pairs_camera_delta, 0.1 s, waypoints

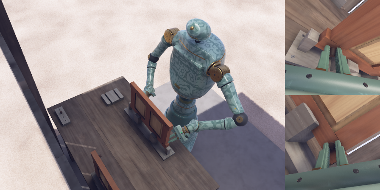R -40 74 1896, -46 53 -71, -16 -84 -52, 15. L 174 308 1692, -87 48 10, -47 -88 8, 15. Base. Camera 2388, 4 -66 -75

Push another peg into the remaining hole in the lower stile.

R: position x=-7 y=+3 z=-3 rotation rx=+0.4 ry=+0.2 rz=+0.5 grip=-14 | L: position x=-5 y=+3 z=-3 rotation rx=-0.2 ry=-0.8 rz=-0.1 grip=-15 | base forward=+0 left=+0 turn_left=+0.0
